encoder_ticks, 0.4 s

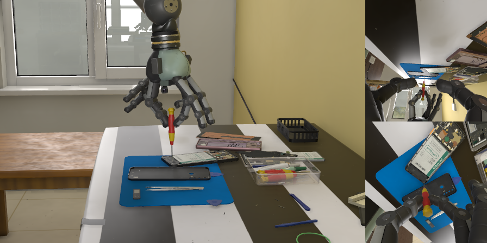R joints 99 -8 -123 112 -60 -5 -127, 347 33 805, 7 -7 -99, 89 -45 10, 5, tips 0 -13 144, 23 78 145, 0 11 146, -23 78 145. L joints 78 80 -122 112 -29 24 -63, 347 263 786, 0 -71 -70, 100 0 0, 29, tips 0 25 129, 23 -102 129, 0 -22 131, -23 -103 129. Torso joints 726. Base. Camera 307 -1061 1051, 6 97 -22, 100 -6 0
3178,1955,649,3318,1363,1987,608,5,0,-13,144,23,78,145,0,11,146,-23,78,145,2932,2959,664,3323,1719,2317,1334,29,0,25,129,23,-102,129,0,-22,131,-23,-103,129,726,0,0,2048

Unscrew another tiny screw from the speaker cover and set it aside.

3110,1989,712,3262,1276,2018,1155,0,0,5,135,23,78,145,0,-19,130,-23,78,145,2931,2957,662,3321,1723,2316,1333,29,0,25,129,23,-102,129,0,-22,130,-23,-102,130,727,0,0,2048
